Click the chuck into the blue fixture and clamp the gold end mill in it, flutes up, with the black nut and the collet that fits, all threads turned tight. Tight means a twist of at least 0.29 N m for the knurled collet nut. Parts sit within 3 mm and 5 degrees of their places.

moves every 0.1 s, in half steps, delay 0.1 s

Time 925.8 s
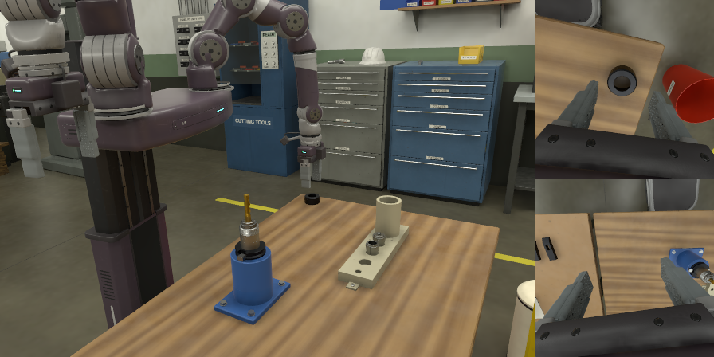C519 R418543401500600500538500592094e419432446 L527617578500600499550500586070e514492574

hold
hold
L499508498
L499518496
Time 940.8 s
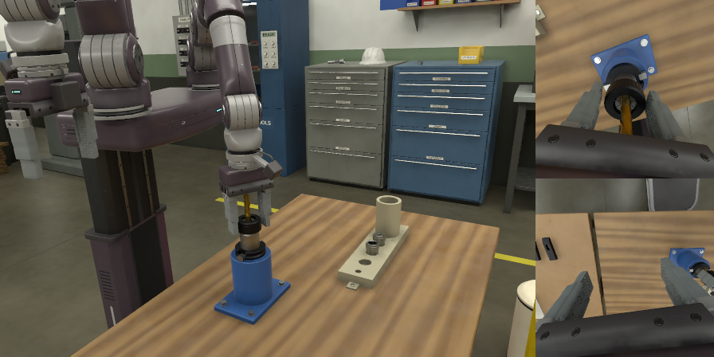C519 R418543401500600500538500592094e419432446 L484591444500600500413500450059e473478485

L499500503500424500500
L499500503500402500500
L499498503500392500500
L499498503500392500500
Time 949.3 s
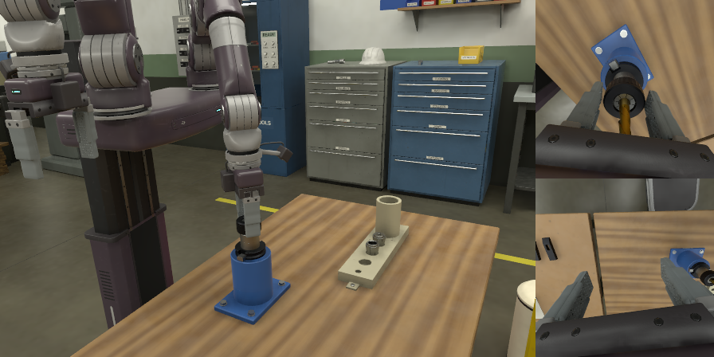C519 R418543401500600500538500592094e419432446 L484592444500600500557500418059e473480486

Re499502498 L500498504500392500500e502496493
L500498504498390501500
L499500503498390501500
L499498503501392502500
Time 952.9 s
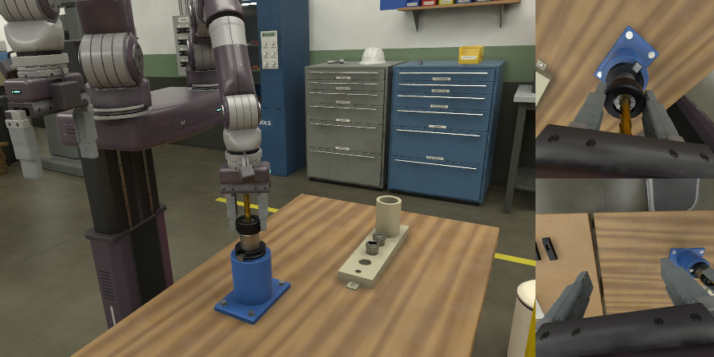C519 R418543401500600500538500592094e419432446 L484592444500600500403500525049e473479486

L499498503499598498500
L499498503499606498500
L499498503499608498500
L499498503499610498500
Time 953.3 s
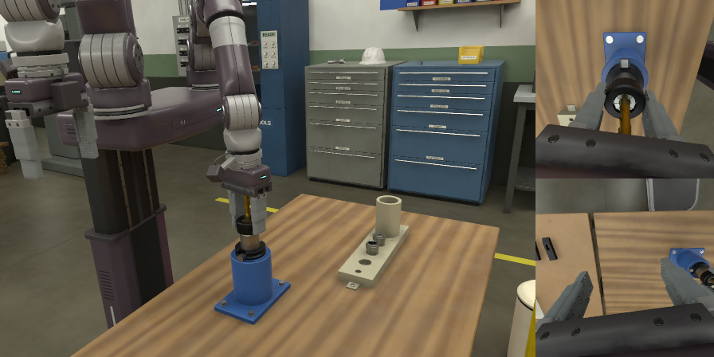C519 R418543401500600500538500592094e419432446 L484592444500600500441500581049e473479486

L499498503499612498500
L499498503499608498500
L499498503499610498500
L499498503499610498500
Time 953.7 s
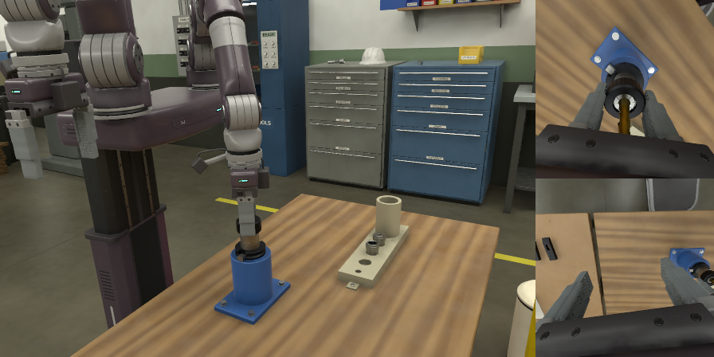C519 R418543401500600500538500592094e419432446 L484592444500600500531500595049e473480486

L499498503499608498500
L498498501499608498500
L498498501499610498500
L498498501499608498500
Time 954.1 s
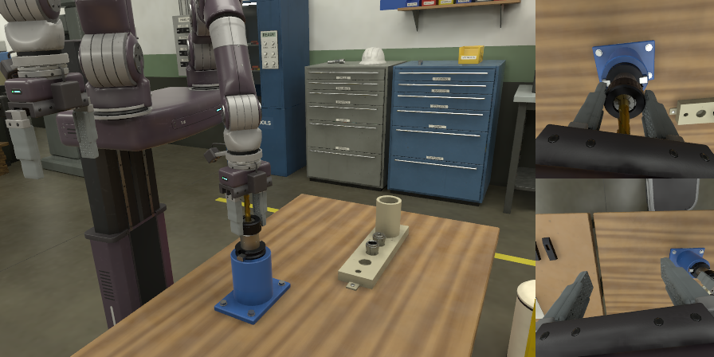C519 R418543401500600500538500592094e419432446 L484592444500600500586500551049e473480486

L498498501499610498500
L498498501499610498500
L498498501499608498500
L498498501499608498500
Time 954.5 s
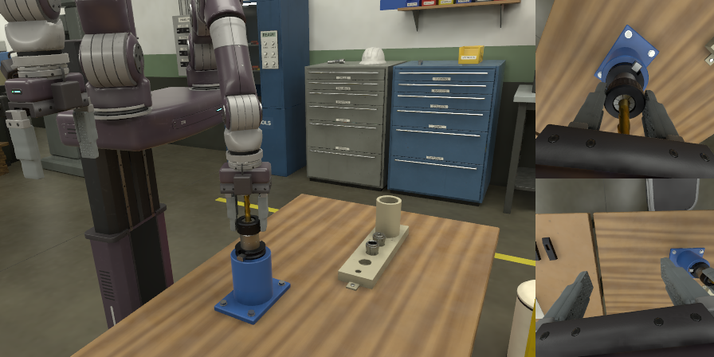C519 R418543401500600500538500592094e419432446 L484592444499600501592501462049e473480486

L498498501499608498500
L498498501499610498500
L498498501499608498500
L498498501499610498500
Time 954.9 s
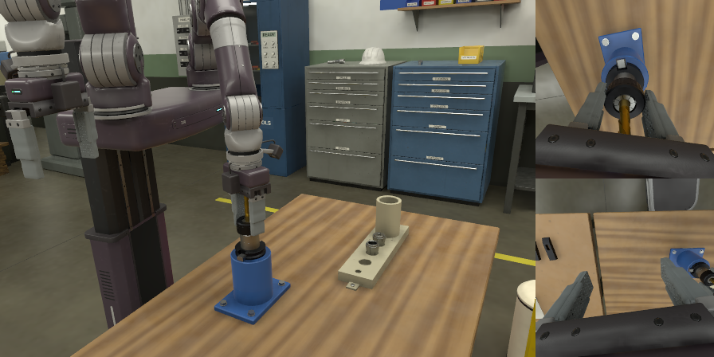C519 R418543401500600500538500592094e419432446 L484592444499600501543501410049e473480486

Re499502498 L498498501497608499500e500494494
L498498501497608499500
L498498501497610499500
L498498501497610499500
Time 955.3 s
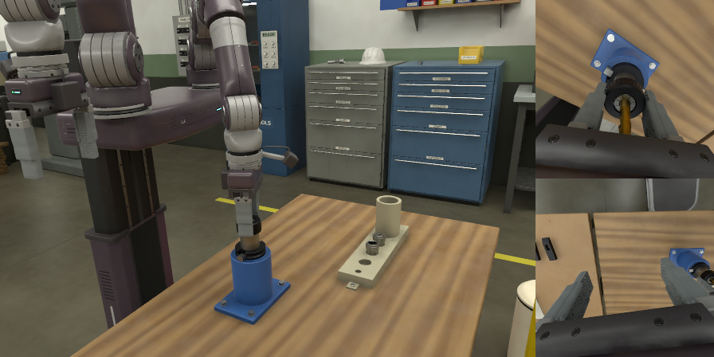C519 R418543401500600500538500592094e419432446 L484592444500600501454501411049e473480485

L498498501497606499500
L499498503497586499500
L499498503497562499510
L499498503500534500500
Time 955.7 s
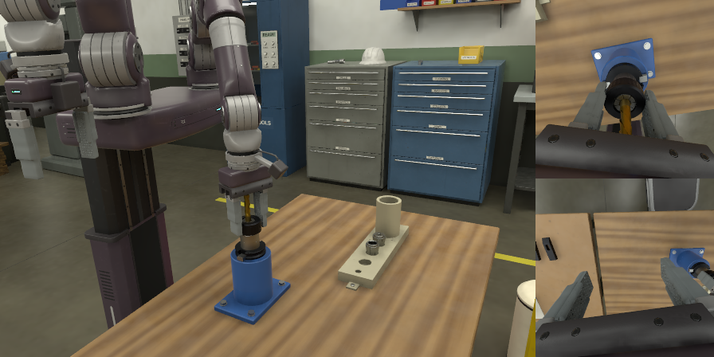C519 R418543401500600500538500592094e419432446 L484592444500600500415500448051e473479485

L499498503500512500500
hold
L499500503500496500500
L499500503500478500500
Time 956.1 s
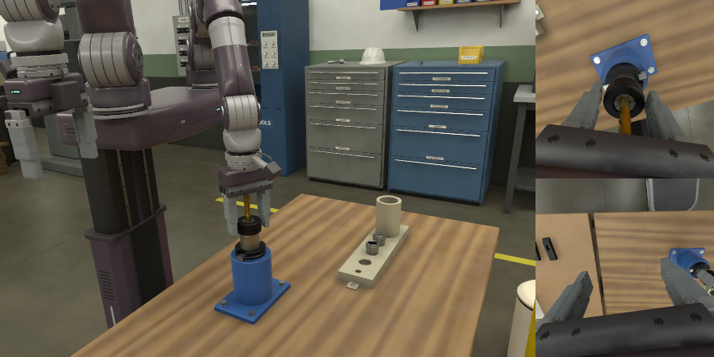C519 R418543401500600500538500592094e419432446 L484592444500600501412500452059e473480485

L499498503498456501500
L499498503498430501500
L499498503500410500500
L499498503500402500500
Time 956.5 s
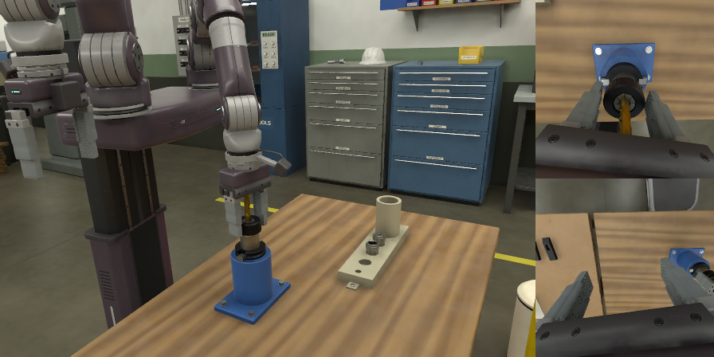C519 R418543401500600500538500592094e419432446 L484592444500600500445500416059e473480485

L499498503500398500500
L501498502500400500500
L501498502500400500500
L499498503498400501500
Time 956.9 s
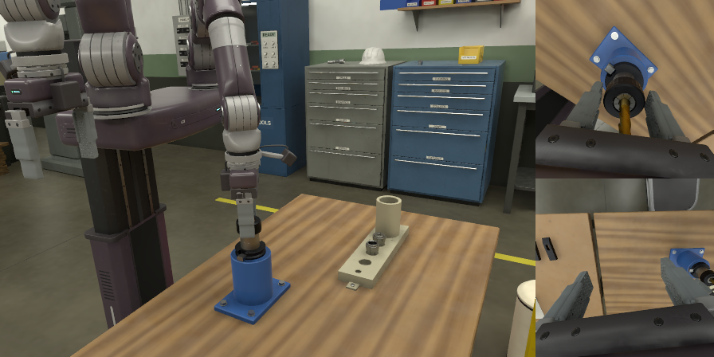C519 R418543401500600500538500592094e419432446 L484592444500600501527500404059e473480485

L499498503498400501500
L499498503501398502500
L499498503501400502500
L501498502500402500500
